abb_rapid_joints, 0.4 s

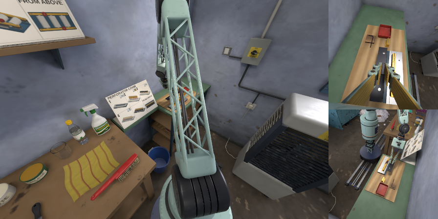R joints 39 43 104 -63 27 -73, 620 -663 971, -1 -51 -86, -100 0 2, 11. Torso joints 162. Base. Camera 36 147 1600, 50 -57 -65, -75 -66 0
MoveAbsJ [39.5,43.2,103.9,-63.4,26.9,-73.5], vmax, fine, tool0;
g_MoveTo 11.2;
Set_torso [161.6];
Set_base [0.0,0.0,0.0];

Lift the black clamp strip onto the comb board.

MoveAbsJ [38.9,47.3,103.6,-72.6,24.9,-63.1], vmax, fine, tool0;
g_MoveTo 0.5;
Set_base [0.2,-0.1,0.0];
